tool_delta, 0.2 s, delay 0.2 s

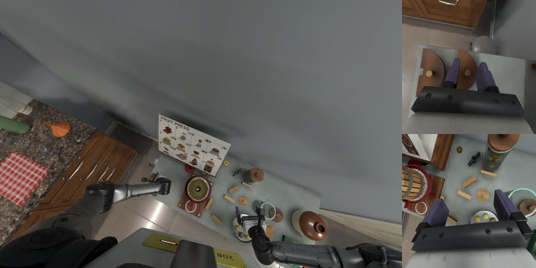R 239 784 -118, -2 77 64, 100 0 3, 94. L -329 977 51, -64 70 31, 44 0 90, 36. Base. Head 11 69. Camera 1023, 0 93 36, 100 0 0

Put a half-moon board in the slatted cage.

R500500500 L494500509500500500500 B500500500
